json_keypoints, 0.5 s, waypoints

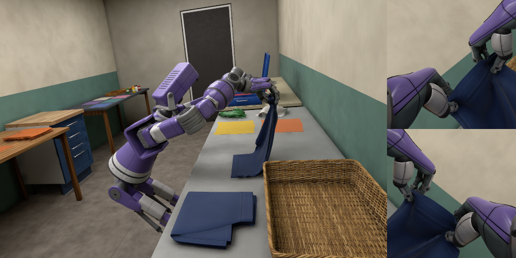R 680 -57 321, 49 11 -86, 83 24 50, 3, tips 16 40 123, 21 57 125, 4 58 126, -13 52 122. L 681 68 323, 49 -11 -86, -83 24 -50, 0, tips 16 -39 123, 22 -53 125, 5 -53 125, -13 -48 122. Base. Camera 612 -1372 608, -23 93 -28, 97 21 -12
{"right": {"points": [620.7, -70.3, 424.8, 670.5, -60.2, 315.5, 689.5, -54.7, 327.0], "thumb": [16.0, 39.6, 123.1], "index": [21.1, 57.5, 125.3], "middle": [3.8, 57.5, 125.7], "ring": [-13.0, 52.2, 121.7]}, "left": {"points": [622.2, 81.0, 426.7, 672.8, 70.7, 317.9, 689.5, 65.9, 328.0], "thumb": [16.4, -39.3, 123.4], "index": [22.5, -53.2, 125.5], "middle": [4.8, -52.8, 125.2], "ring": [-12.9, -48.1, 122.0]}, "base": [0.0, 0.0, 0.000]}

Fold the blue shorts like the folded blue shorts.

{"right": {"points": [598.4, -69.7, 491.8, 661.3, -59.8, 389.6, 676.6, -54.9, 401.5], "thumb": [16.0, 47.6, 120.2], "index": [20.7, 50.8, 123.0], "middle": [4.0, 54.3, 124.3], "ring": [-13.0, 52.1, 121.7]}, "left": {"points": [600.7, 80.5, 494.4, 663.3, 70.0, 392.0, 678.6, 65.2, 403.9], "thumb": [18.0, -61.9, 113.3], "index": [20.3, -38.6, 119.1], "middle": [5.0, -45.7, 121.8], "ring": [-12.9, -48.0, 122.0]}, "base": [-0.1, -0.2, 0.000]}
